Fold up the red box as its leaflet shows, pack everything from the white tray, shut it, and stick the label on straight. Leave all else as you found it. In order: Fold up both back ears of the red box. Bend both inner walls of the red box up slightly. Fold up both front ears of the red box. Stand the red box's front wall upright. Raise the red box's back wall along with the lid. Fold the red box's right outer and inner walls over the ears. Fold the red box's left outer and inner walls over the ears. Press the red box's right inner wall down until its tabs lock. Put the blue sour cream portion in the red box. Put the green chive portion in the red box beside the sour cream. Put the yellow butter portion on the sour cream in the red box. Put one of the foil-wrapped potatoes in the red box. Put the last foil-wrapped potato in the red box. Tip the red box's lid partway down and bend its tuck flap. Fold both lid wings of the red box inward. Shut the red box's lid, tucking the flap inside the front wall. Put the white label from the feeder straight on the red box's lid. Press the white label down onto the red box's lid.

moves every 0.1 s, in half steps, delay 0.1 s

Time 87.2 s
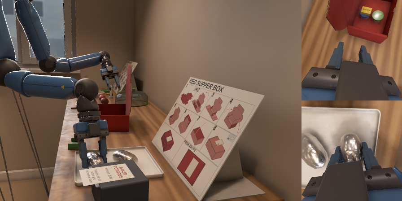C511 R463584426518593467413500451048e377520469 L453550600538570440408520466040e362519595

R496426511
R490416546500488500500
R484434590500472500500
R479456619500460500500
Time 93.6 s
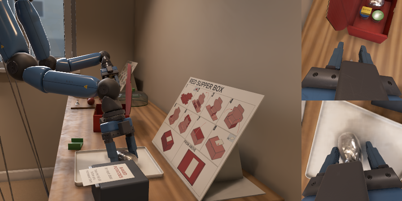C511 R486584434527593475433500426067e393515467 L453550600538570440408520466040e362519595

hold
R501500498500500500497
hold
R500500500500500500497
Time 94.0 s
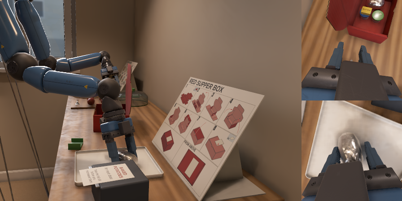C511 R486584433527593475433500426061e393515467 L453550600538570440408520466040e362519595

hold
R500498500500500500497
hold
R500500500500500500497
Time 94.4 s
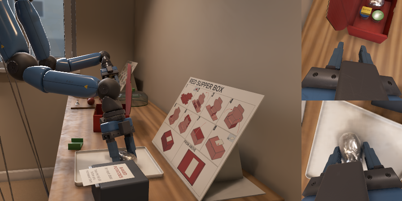C511 R486583434527593475433500426055e393514467 L453550600538570440408520466040e362519595

hold
R498498499500500500497
hold
R500500500500500500497
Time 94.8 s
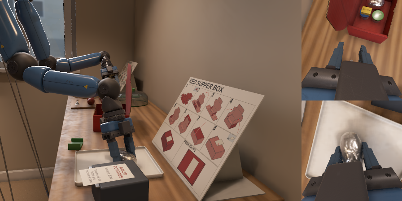C511 R486584433527593475433500426050e393515467 L453550600538570440408520466040e362519595

hold
R499484504
R495446507
R489420523500498500500
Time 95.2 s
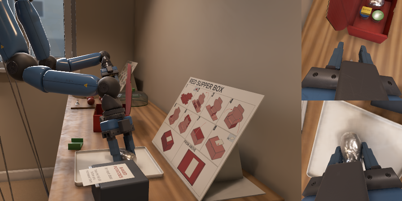C511 R485581434527593475433500426048e393515467 L453550600538570440408520466040e362519595

R474426565500488500500
R462444601500480500500
R457464620500476500500
R459476626500474500500
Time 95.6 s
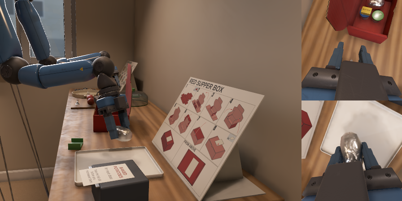C511 R479566450530593478441500419048e384518471 L453550600538570440408520466040e362519595

R458482628500472500500
R458482628500474500500
R456482627500474500500
R458482628502474501500
